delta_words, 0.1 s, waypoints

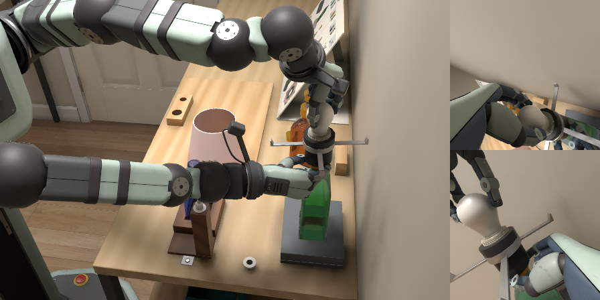R 135 556 623, 66 21 73, 74 1 -67, 15, tips 11 20 104, 12 57 105, 6 38 53, -9 37 47. L 137 452 626, 1 100 -1, -64 0 -77, 39, tips 13 -12 105, 21 -62 106, 6 -65 106, -8 -34 55. Base. Camera 1545, -3 64 77, 100 5 0

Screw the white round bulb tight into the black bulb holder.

R down 1 tipaway 0 close 15t507541479i508462478m500500500r500500500 L right 1 cw 9 close 16t501481496i499505499m499509497r500500497 B500500500
